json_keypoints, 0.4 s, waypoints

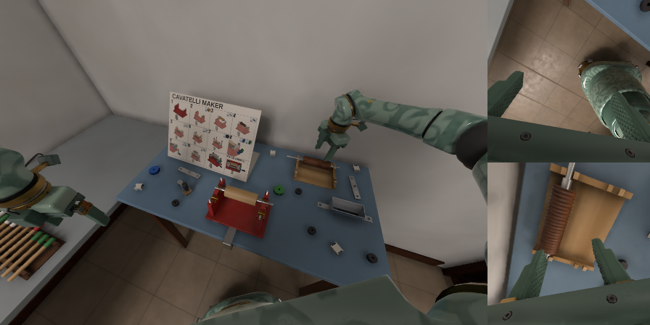R 548 -420 124, 4 1 -100, -100 -2 -4, 58. L 381 352 193, 0 -1 -100, -19 -98 1, 110. Base. Camera 146 -15 587, 66 -13 -74, -19 -98 0
{"right": {"points": [543.2, -421.0, 244.1, 587.2, -418.9, 125.9, 509.4, -420.8, 122.5]}, "left": {"points": [380.8, 352.6, 313.1, 369.0, 287.7, 193.6, 393.7, 415.3, 192.6]}, "base": [0.0, 0.0, 0.000]}

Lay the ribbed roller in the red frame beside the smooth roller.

{"right": {"points": [559.5, -458.2, 212.6, 596.3, -475.4, 93.2, 527.6, -438.7, 92.1]}, "left": {"points": [380.8, 352.6, 313.1, 368.9, 287.7, 193.6, 393.7, 415.4, 192.6]}, "base": [0.1, 0.0, 0.000]}
